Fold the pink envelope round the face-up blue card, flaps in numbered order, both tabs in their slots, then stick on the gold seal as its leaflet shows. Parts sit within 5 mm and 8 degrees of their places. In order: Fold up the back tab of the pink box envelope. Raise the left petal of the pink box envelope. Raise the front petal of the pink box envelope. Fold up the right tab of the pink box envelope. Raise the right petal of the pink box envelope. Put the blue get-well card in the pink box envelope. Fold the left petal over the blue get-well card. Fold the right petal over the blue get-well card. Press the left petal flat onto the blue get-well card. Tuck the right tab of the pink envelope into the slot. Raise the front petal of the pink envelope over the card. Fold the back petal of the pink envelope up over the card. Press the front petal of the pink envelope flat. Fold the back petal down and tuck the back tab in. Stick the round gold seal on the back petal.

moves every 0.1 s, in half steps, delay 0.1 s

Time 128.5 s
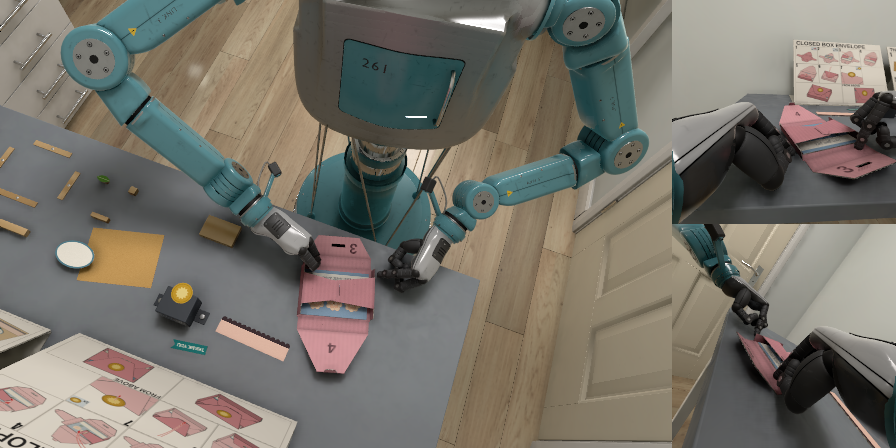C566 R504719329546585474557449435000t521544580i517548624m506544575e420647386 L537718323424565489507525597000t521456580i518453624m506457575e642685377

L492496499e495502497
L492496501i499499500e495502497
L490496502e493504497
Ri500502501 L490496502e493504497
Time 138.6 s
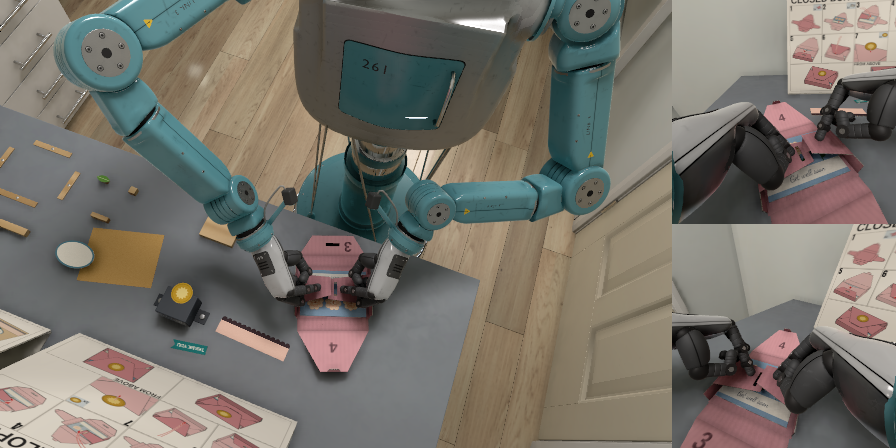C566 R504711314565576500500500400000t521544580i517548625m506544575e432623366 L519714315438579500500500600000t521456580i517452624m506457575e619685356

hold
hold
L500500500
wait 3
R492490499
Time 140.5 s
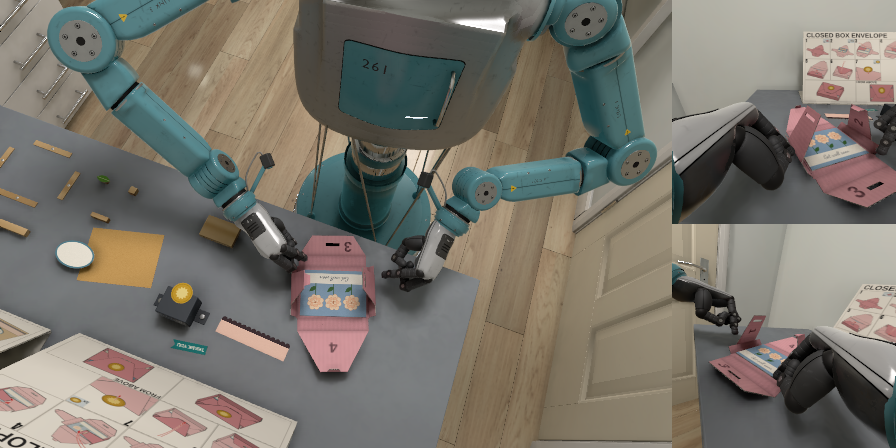C566 R498716330561578485526463411000t521544580i517548624m506544575e416643391 L538713322429570488500517599000t521456580i517453624m506457575e642682370

R506528499 L491534516487502508500
R500518500 L481518507
L476504502
L477496498
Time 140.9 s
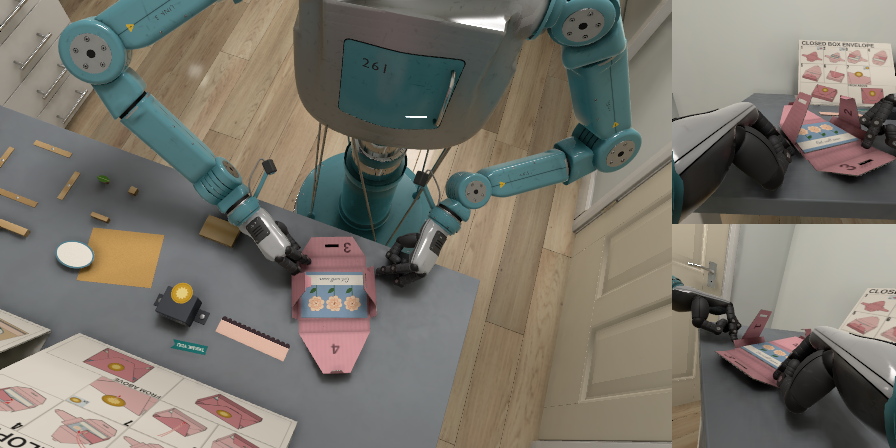C566 R499719330562577483528459413000t521544580i517548625m506544574e418647390 L536718325426565484500524597000t521456580i517453624m506457575e641686379

L484494499
L488496500
L488498500
L489500498
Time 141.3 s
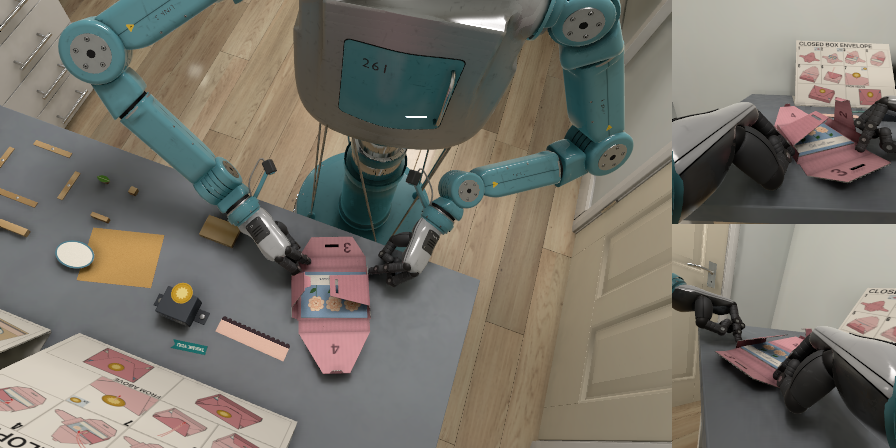C566 R499719330562577483528459413000t521544580i518548624m506544574e418647390 L532718325426565484500524597000t521456580i517453624m506457575e637688379

L492500499
Ri499500500 L494500499
L498500498
L506500499
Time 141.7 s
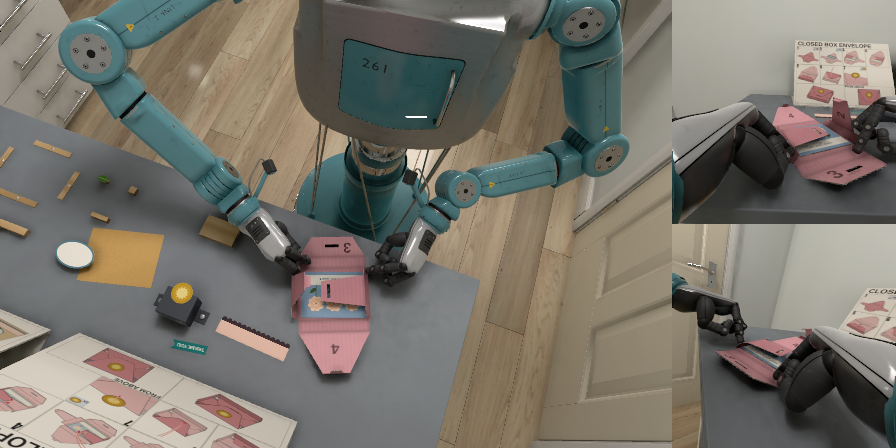C566 R499719330562577483528459413000t521544580i517548624m506544574e418647390 L531717325426565484500524597000t521456580i517453624m506457575e636689378

R500508500 L514502500i500499500
R500492502 L522504498
R498476502 L525504494i500498501
R489464498506504497500 L520494486i500498501
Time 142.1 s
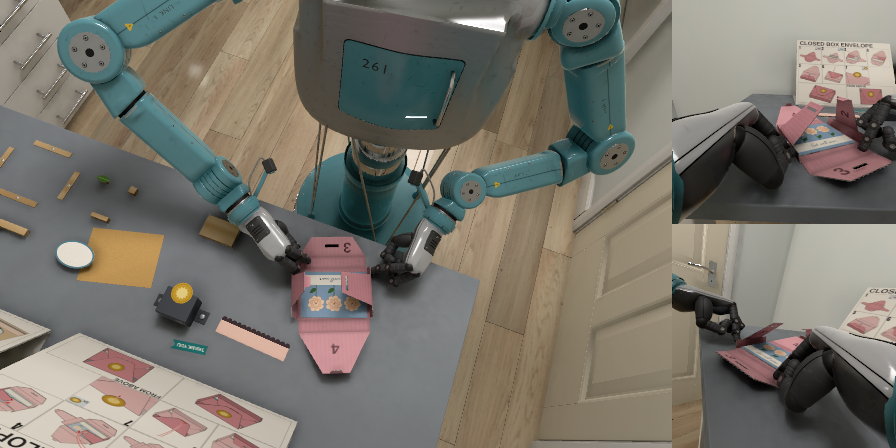C566 R499718330561577484528459413000t521544580i517548625m506544574e418647390 L534718324426565484500524597000t521456580i518454624m506457575e638688379

R479464494513510492500 L513482479e512484476
R468460479518516487500 L503468471502500498500
R463458462524520484500 L496460466504498497500
R470466446525520483500 L484458468504498497500
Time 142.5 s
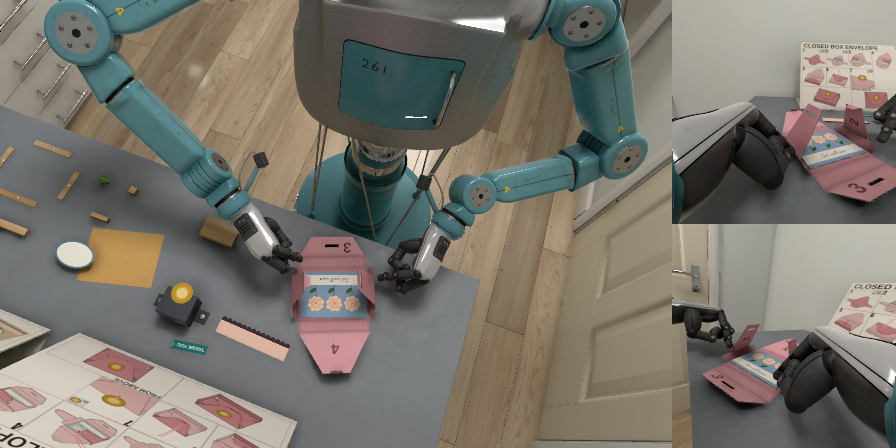C566 R494710327565574486518467407000t521544580i517548625m506544574e415642394 L536713320426566484500523597000t521456580i518452625m506457575e641685375

R483476440524520484500 L477462474504500497500
R497486448518516487500 L473472483
R506492462513512492500 L476482490502500498500
R507498481508508497500 L486492498
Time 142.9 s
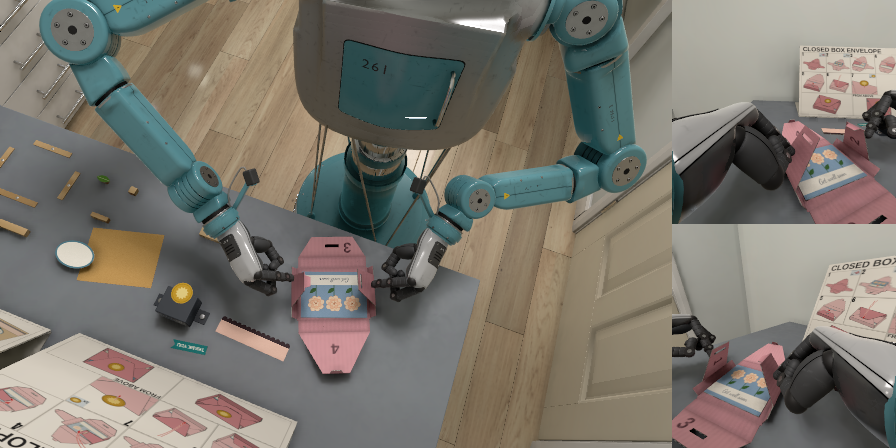C566 R492705316571569488503480402000t521544580i517548625m506544574e415639391 L532706315427567485500521598000t521456580i518452625m506457575e637683367

R503500491 L494496499
hold
R500500500500500500500
hold
hold
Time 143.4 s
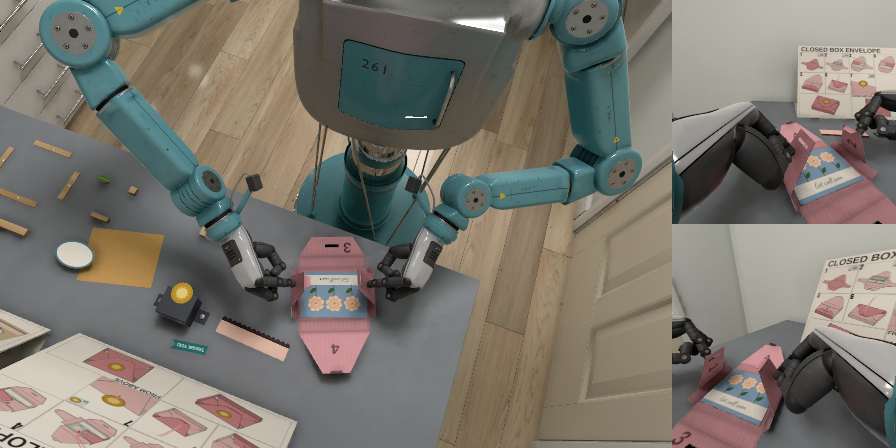C566 R493705315572569488500483401000t521544580i517548625m506544574e417637387 L530706315428568485500521598000t521456580i518452625m506457575e635684365

hold
hold
hold
L502500500
L502500498
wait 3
R508504497480498500500 L488506500482496499500
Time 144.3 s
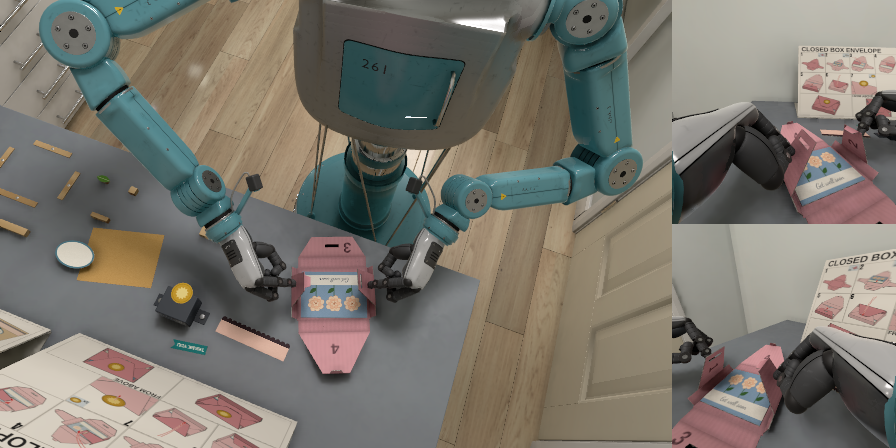C566 R493705315572569488500483401000t521544580i517548625m506544574e417637387 L531706314428568485500521598000t521456580i518452625m506457575e636684365

R513508494461494499500 L478510500467494498500e469532532
R518510497469496499500 L468514504475496496500
R524506498486500500500 L468518502491498495500
R530508499496502503500 L472524501499496494500
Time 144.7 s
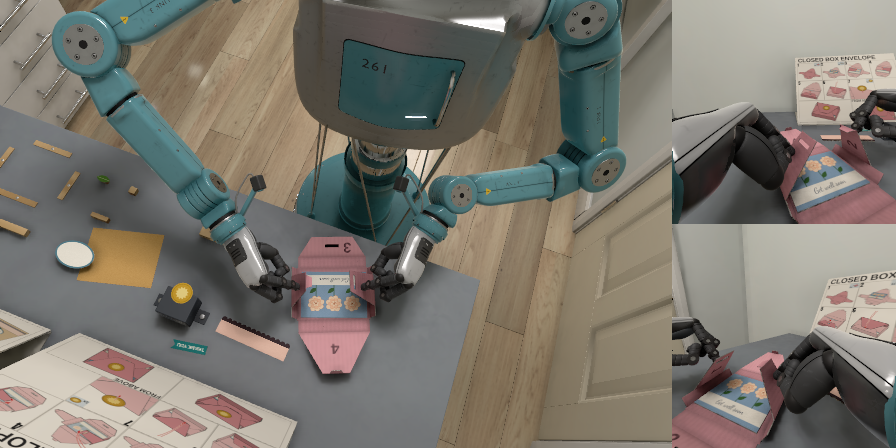C566 R495706313572566478503466406000t521544580i517548625m506544574e418646390 L527707314430566473498536593000t521456580i518452625m506457575e631688369

R529512501501502504500 L476522500501496492500
R525512502501502506500 L480520502500496490500
R522514500499502508500 L486518498500496490500
R518516501499502508500 L492514499501498492500
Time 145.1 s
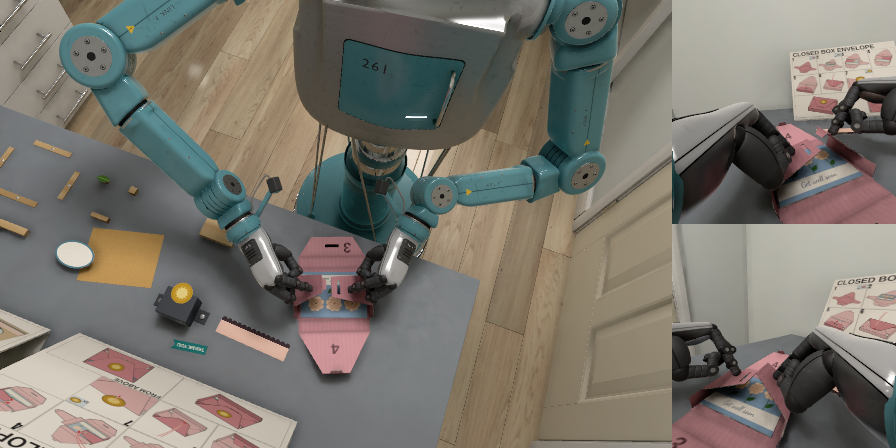C566 R501708313570567476502465407000t521544580i517548625m506544574e420647386 L522712314434570471497536593000t521456580i518452625m506457575e623691370

R514514502499504508500 L496510501501498494500
R511510502
R506506501501502504500 L500502500
R502504500501500504500
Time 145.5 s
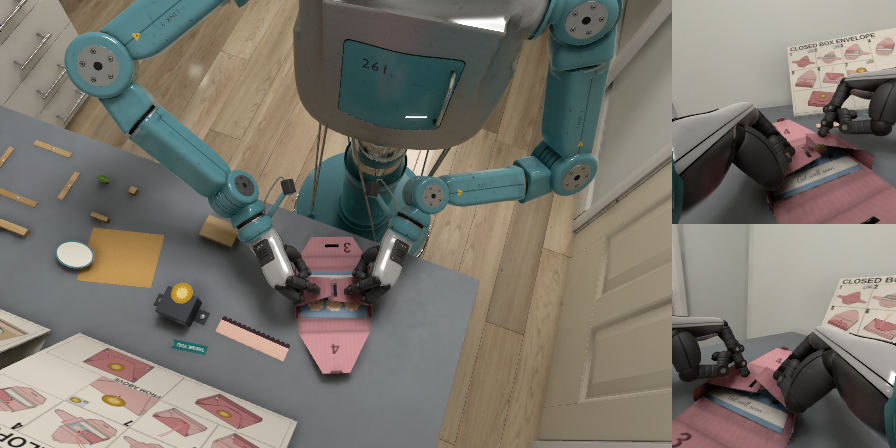C566 R504711313566570474502464407000t521544580i517548625m506544574e423646382 L521714314438573471497536593000t521456580i518452625m506457575e621692370

hold
hold
hold
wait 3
L498502500
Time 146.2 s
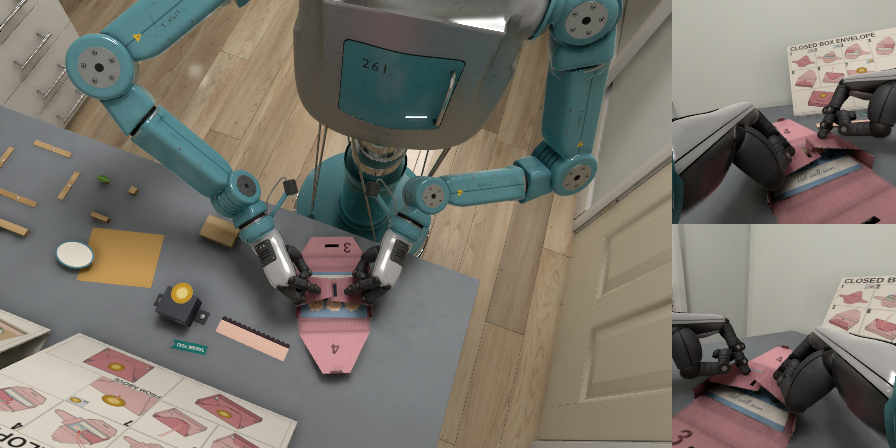C566 R504711313565572475503464407000t521544580i517548625m506544574e423646381 L521714314438573471497536593000t521456580i518452625m506457575e621692370

R502502500 L496502499
R504504499
R504504501 L496502501
hold
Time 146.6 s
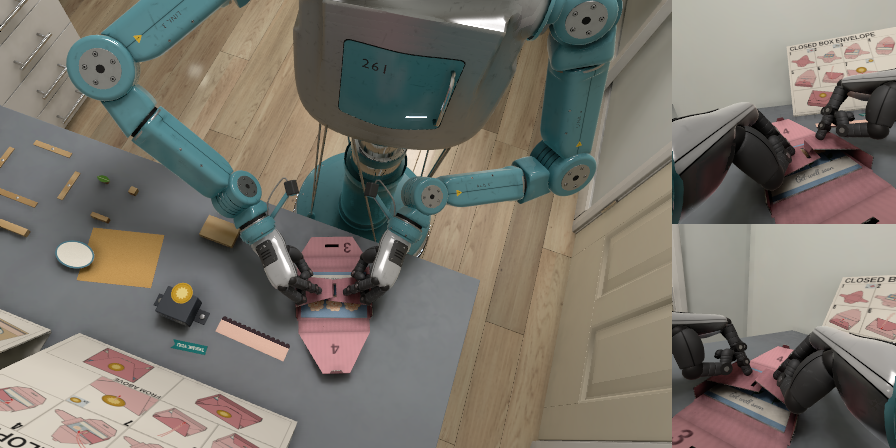C566 R504712313565572475503464407000t521544580i517548625m506544574e423646381 L520715314438573471497536593000t521456580i518452625m506457575e620692370

hold
hold
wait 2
R502502500
R502504500 L498502498
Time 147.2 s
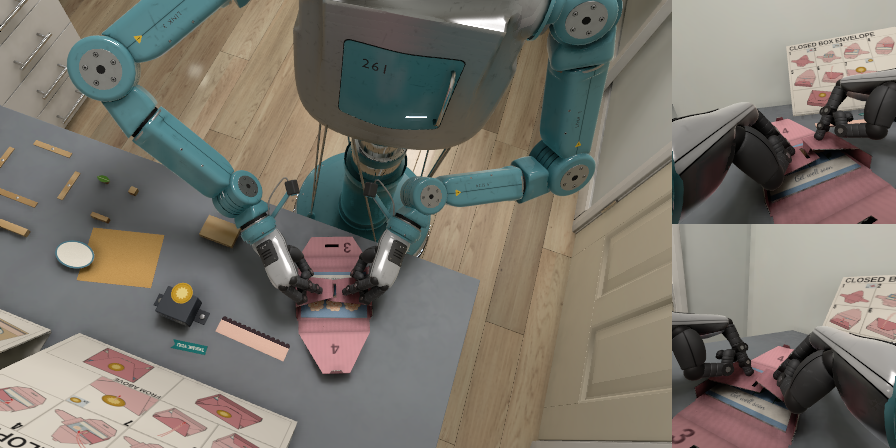C566 R505712314565572475503464407000t521544580i517548625m506544574e423646381 L520715314438573471497536593000t521456580i518452625m506457575e620692370

R502504500 L498504498
R502504500
hold
hold
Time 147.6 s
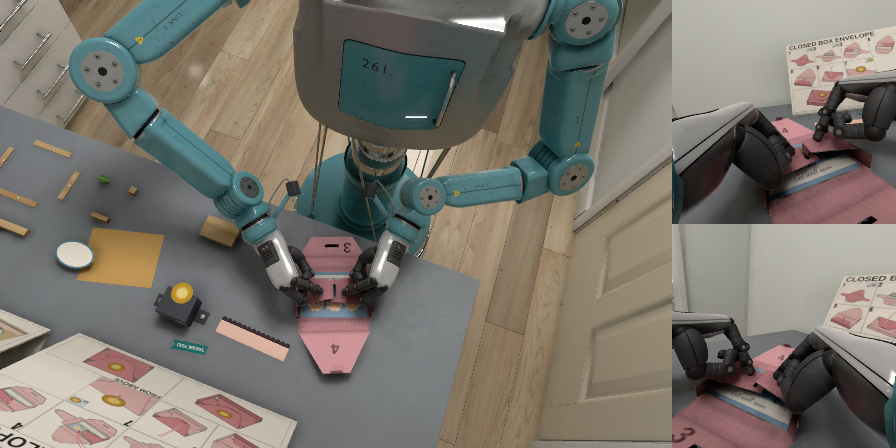C566 R505713313565572475503464407000t521544580i517548625m506544574e424647380 L519715314438573471497536593000t521456580i518452625m506457575e620692370

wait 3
R502502500 L498502500
R502504500
R502504500
R502504500 L498500500
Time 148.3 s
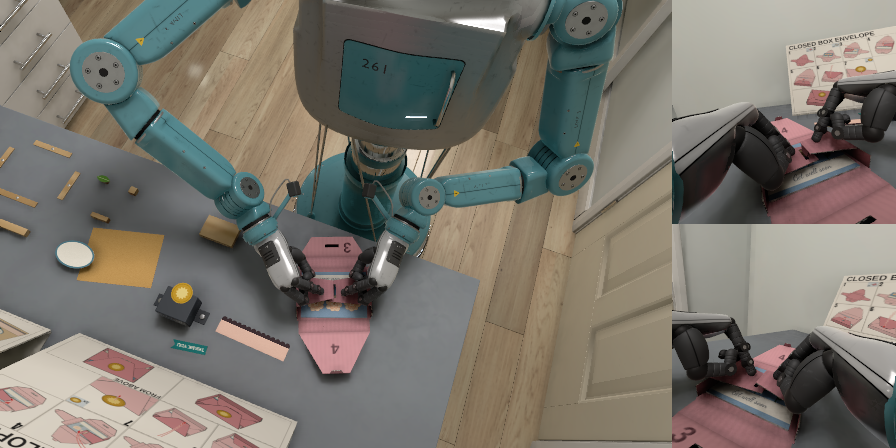C566 R505713313565572475503464407000t521544580i517548625m506544574e424647380 L519716314438573471497536593000t521456580i518452625m506457575e619693370

R502504500
R502504500 L498498500
hold
R500502500 L500496500
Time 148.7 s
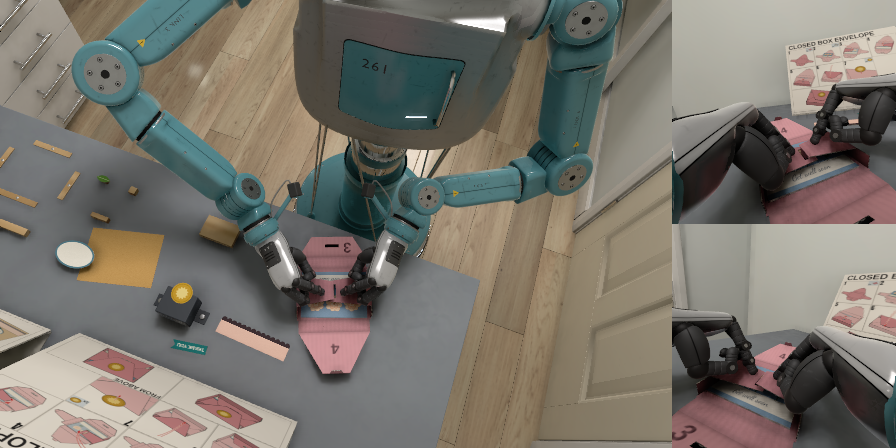C566 R506714313565572475503464407000t521544580i517548625m506544574e425648380 L519715314438573471497536593000t521456580i518452625m506457575e619693370

R500502500
hold
L500498498
L500494500
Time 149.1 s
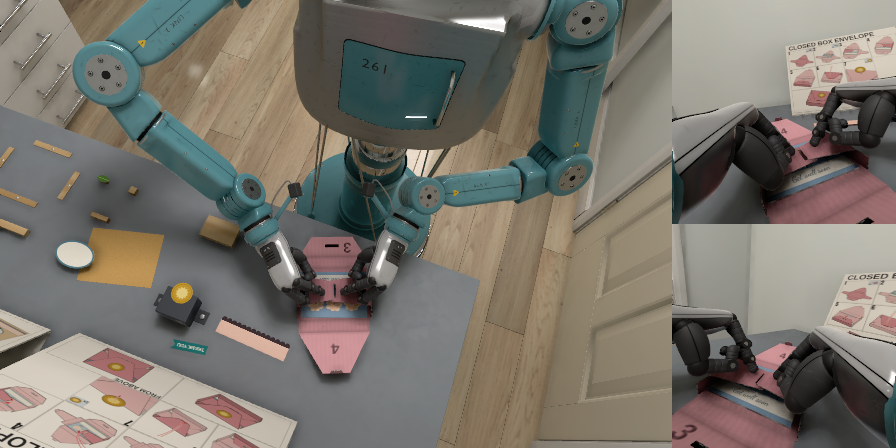C566 R506714313565572475503464407000t521544580i517548625m506544574e425648380 L519715314438573471497536593000t521456580i518452625m506457575e619693370

R498494500 L502486500
R498486500 L506482501e508494488
R494478499 L508480501
R492474499 L510480500
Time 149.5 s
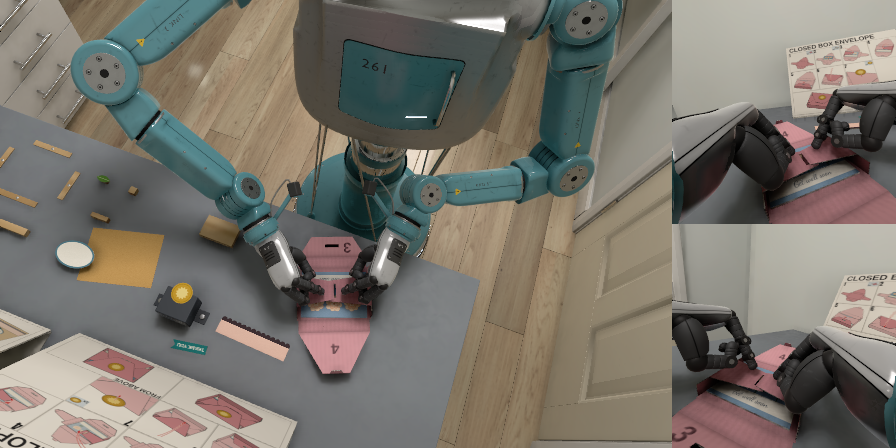C566 R505713313565572475503464407000t521544580i517548625m506544574e424647380 L519712314438573470497536593000t521456580i518452625m506457575e620692369

R492482499 L506486501
R498494500
hold
hold
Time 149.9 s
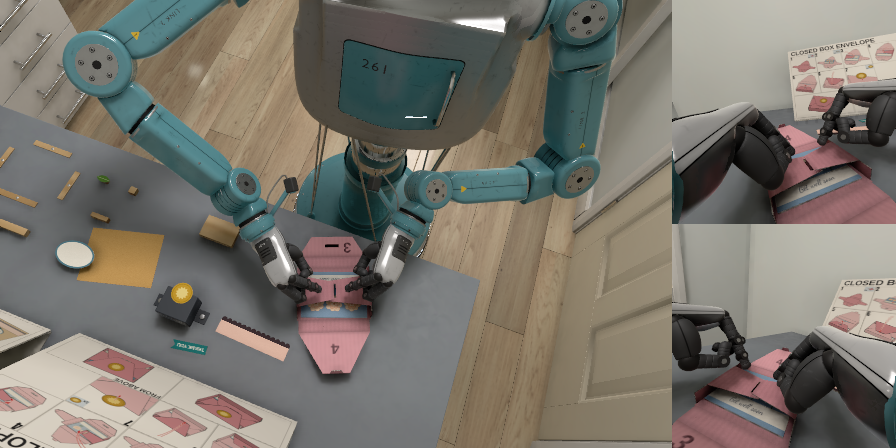C566 R504710313565572475503465407000t521544580i517548625m506544574e423645381 L521710314438573471497536593000t521456580i518452625m506457575e621691368

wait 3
R494494511500500498500 L496498503497514496500
R486486523 L492496510495530495500
R476482535499500496500 L485494517495546493500
R473482545499498494500 L478496522494558489500e535442431
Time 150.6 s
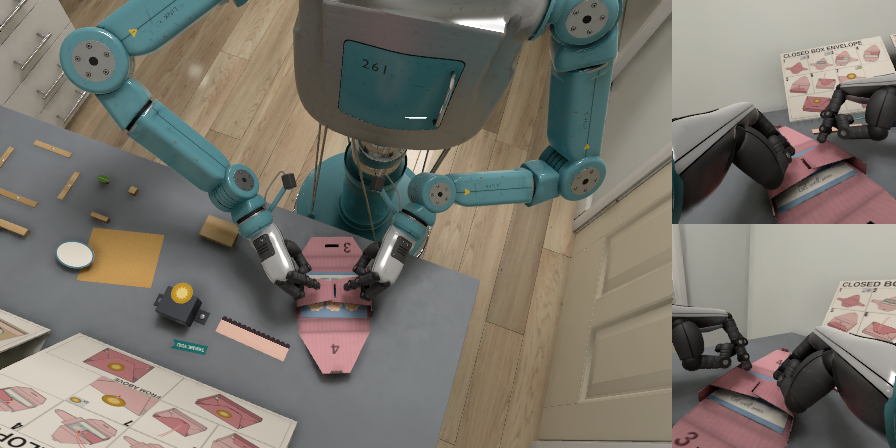C566 R503708316565571475502464407000t521544580i517548625m506544574e421644383 L520709315437573475508537592000t521456580i518452625m506457575e624689365

R473486554499498494500 L476496523494564487500
R475492555499498494500 L478496522494564487500
R479498556501496494500 L478500524494564489500
R479504556 L476504523494564489500
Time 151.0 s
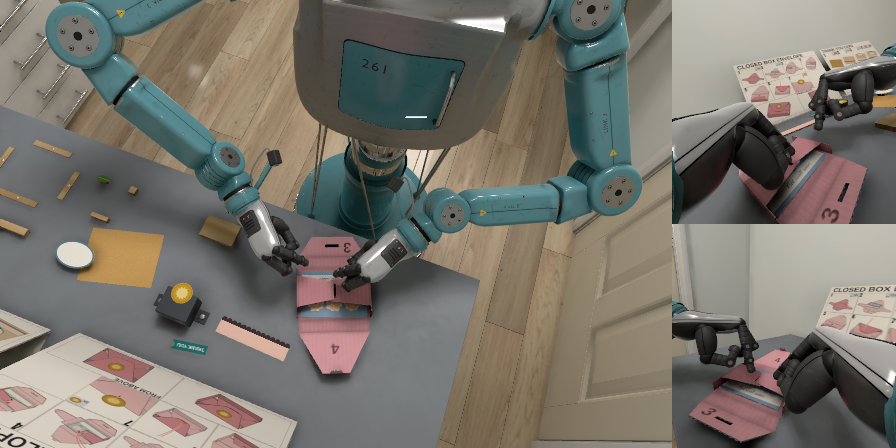C566 R497705326568568474502463407000t521544580i517548625m506544574e415643395 L515709321438578499548539578000t521456580i518452625m506457575e629676350

R481512556499498494500 L475512521494564487500
R487522555499498494500 L477518518494564487500
R493532550499498494500e498510521 L482524511494562487500
R499540541499496494500 L489526504494558487500
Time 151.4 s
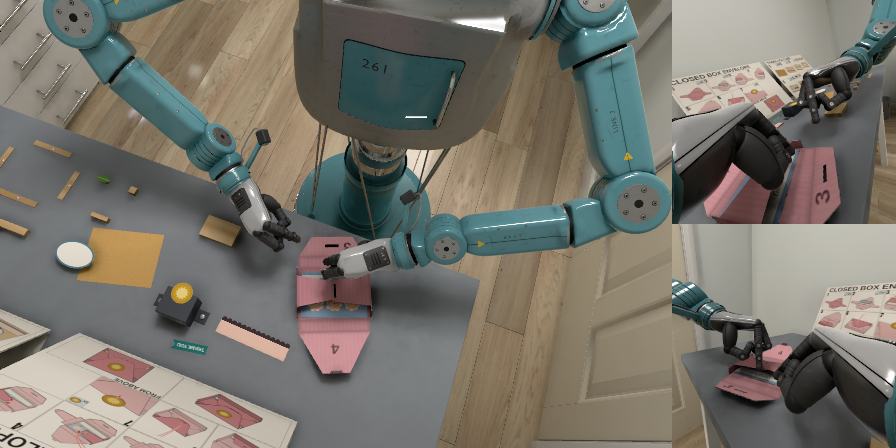C566 R494707338571566476502463407000t521544580i517548625m506544574e412644405 L510711327449584521581537546000t521456580i518452625m506457575e621655332

R508546525 L494524499496548489500e403420468
R516548509501498496500 L498520498496536491500e427458487
R517536493501500496500 L500524500499520494500e457490497
R517522483 L500526498
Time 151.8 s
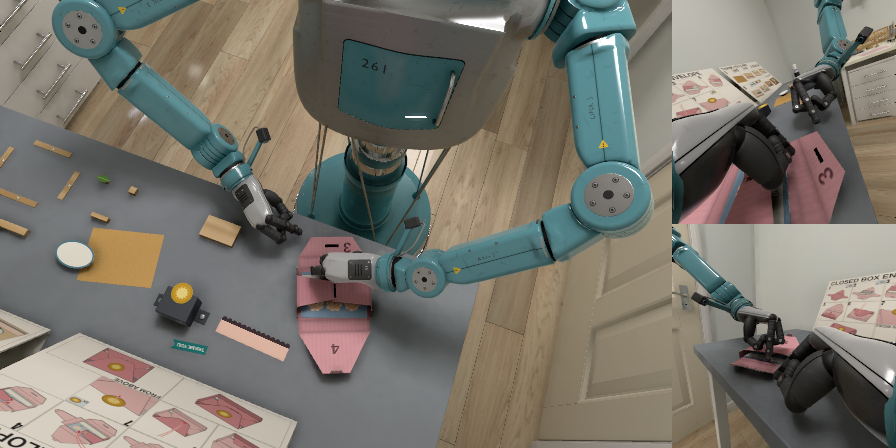C566 R495716344574563477503463407000t521544580i517548625m506544574e414649404 L509717328465588533594532514000t521456580i518452625m506457575e602638324

R516510477500500498500 L500518500
R516502477
R511498484 Li499499500
R508494490i500501500
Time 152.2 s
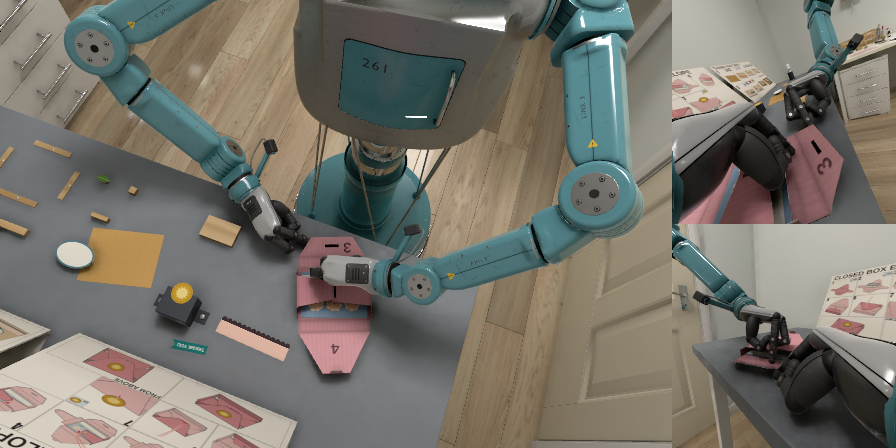C566 R499719340575562477502463407000t521544580i517547624m506544574e416652399 L509719327467588534594531511000t521456580i518452624m506457575e600639324

R510488490
R514482487 Li500501500
R516482485 Li500501500
R513484481
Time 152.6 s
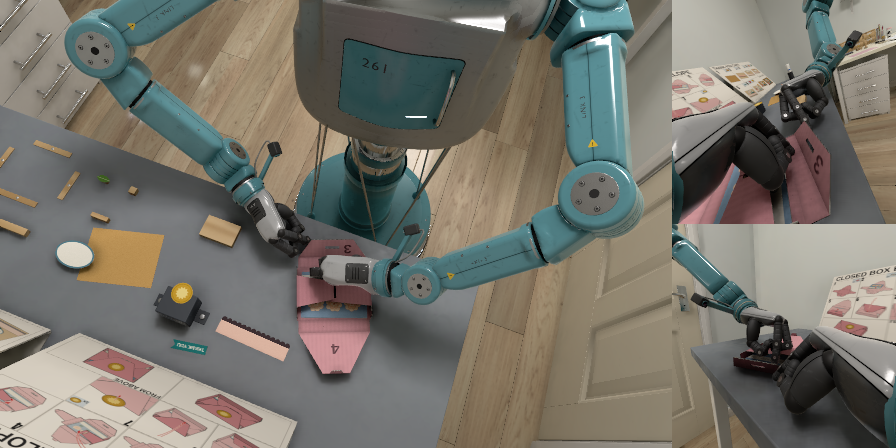C566 R501717338575562477502463407000t521544580i518545624m506544574e417652398 L509719328467588534594531511000t521456580i517452624m506457575e600639324

R510488478 Li500499500
R508490478
R505494485 L500510500
R501500496i499504501
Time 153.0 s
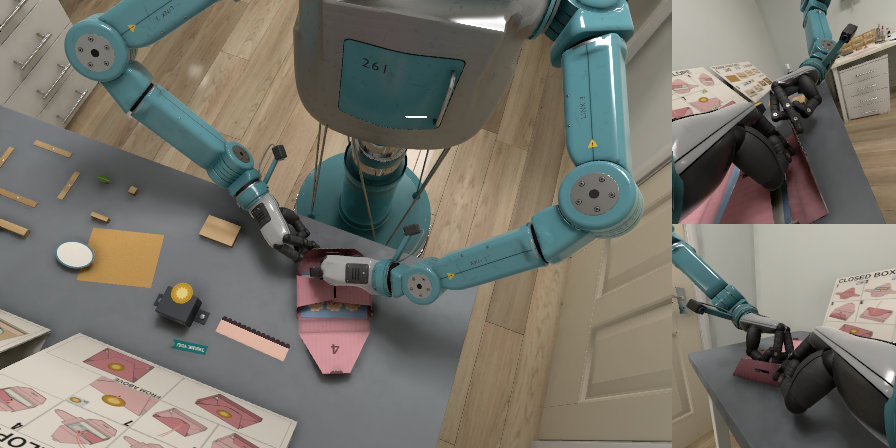C566 R503714334575562477502463407000t521544580i518545623m506544574e417652396 L509719327467588534594531511000t521456580i518453624m506457575e600639324

R494508513 Li499499500
R489516530
R480518536i499505502
R469514534
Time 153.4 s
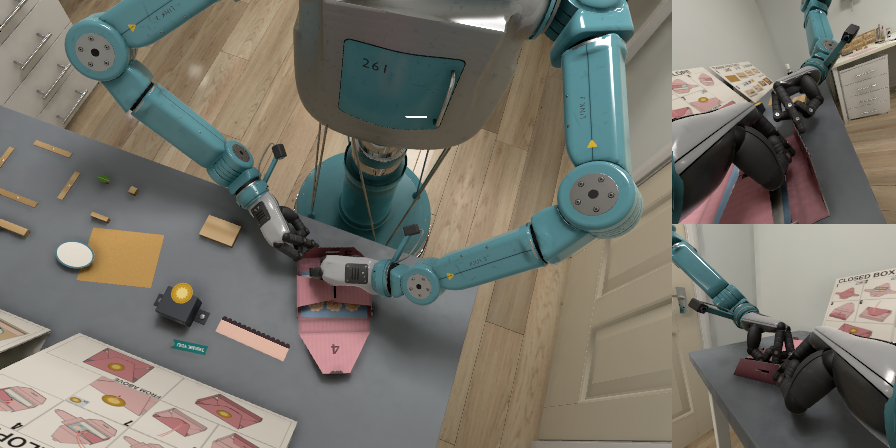C566 R503715336575562477502462407000t521544580i518545624m506544574e417652397 L509719328467588534594531511000t521456580i517454624m506457575e600639324

R463498531e483480529 Li499498501
R460484529500500502500i500501500e478468534
R473474519503502508500i500499500 Li499496501
R485474509509504515500
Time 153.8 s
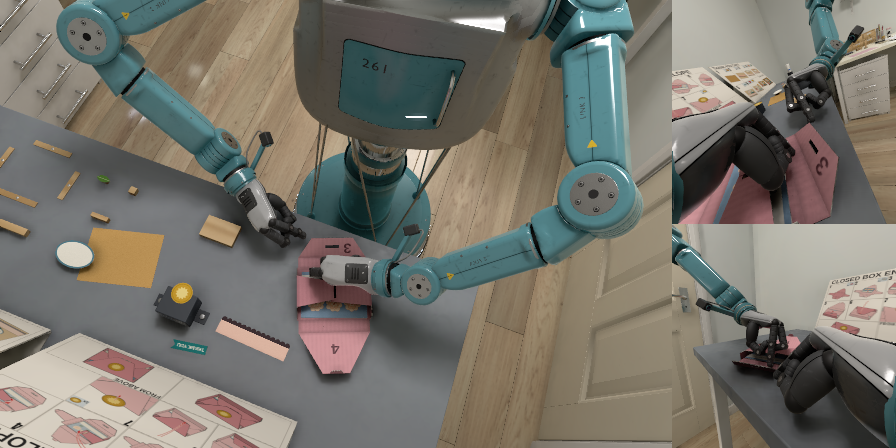C566 R495715343575562476502462407000t521544580i517548625m506544574e413649404 L509719328467588534594531511000t521456580i517453624m506457575e600639324

R494472503509506517500 Li499496501
R496476503509506517500
R498486502506502511500
Li499495501
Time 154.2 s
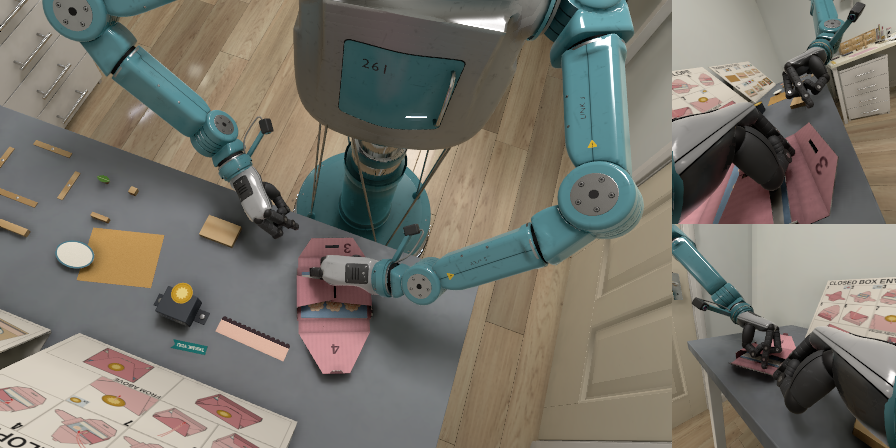C566 R493710345566571477502468405000t521544580i517548624m506544575e411643408 L509719328467588534594531511000t521456580i517453624m506457575e600639324

hold
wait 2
Li499494502
hold
hold
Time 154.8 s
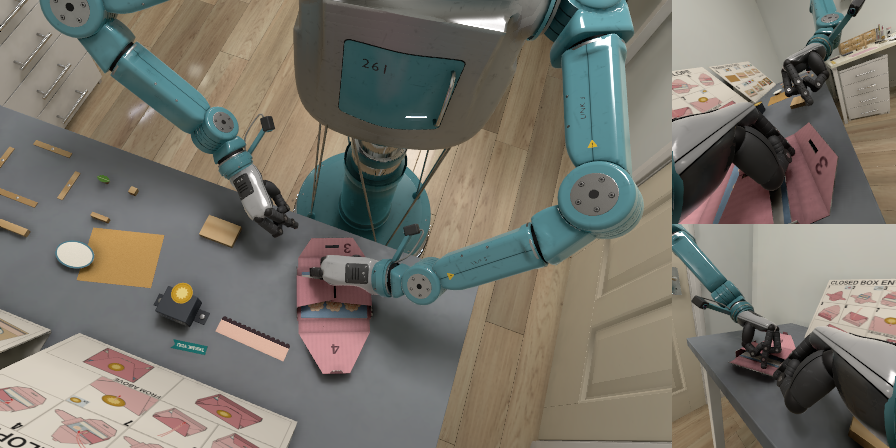C566 R493710345565573478503469405000t521544580i517548624m506544575e410642409 L509719328467588534594531511000t521456580i517453624m506457575e600639324

hold
Li499496501
hold
Rt500500502i499503501
Rt500499515i498517504 Li499495501
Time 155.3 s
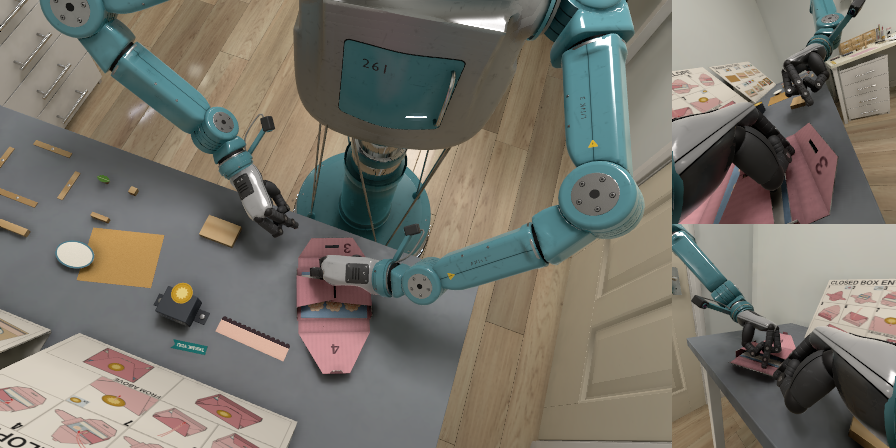C566 R493710345565573478503469405000t521544580i517548624m506544575e410642408 L509719328467588534594531511000t521456580i517452625m506457575e600639324

Rt497483537i497536504 Li498494502
Rt495455541i499545500 Li498493502
Rt495450526i500539496 Li499497501
Rt498463506i501524495 Li498495502
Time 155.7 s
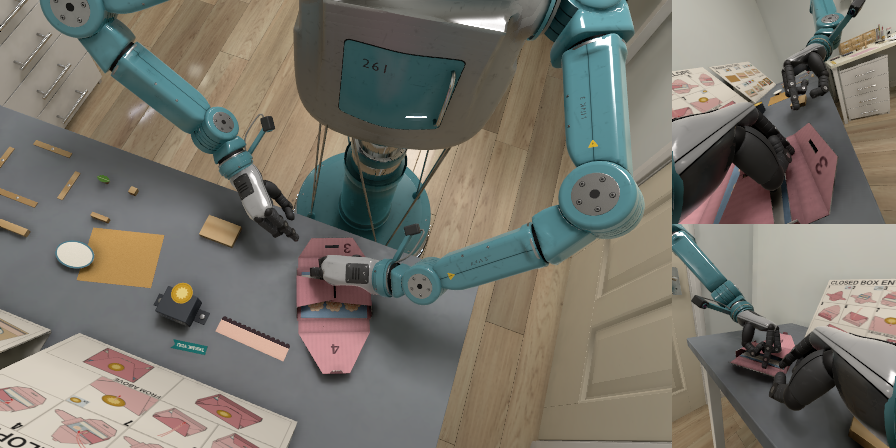C566 R493710345565573478503469405020t518528618i514582629m506544575e410642408 L509719328467588534594531511000t521456580i517451625m506457575e600639324

Rt499482497
Rt500492498 Li499496501
Li499498501
Rt500501500i500499500
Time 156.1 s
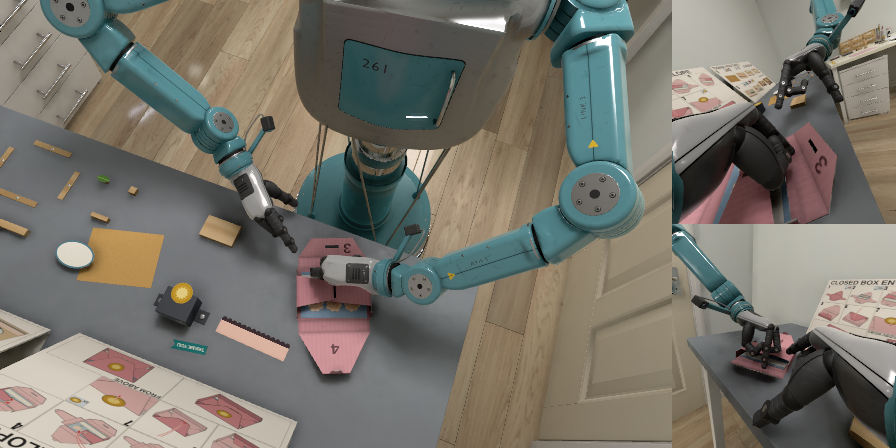C566 R493710345565573478503469405070t515490623i515606624m506544575e410642408 L509719328467588534594531511000t521456580i517452625m506457575e600639324

R500498498t500511501i500494502 L500498500
R501496496t500514501i500489501 L500482500i499498501
R505494493502500502500t500514500i500485501 L497462496496500501500
R509490492t500512500i500488500 L494452489489500504500i500502499
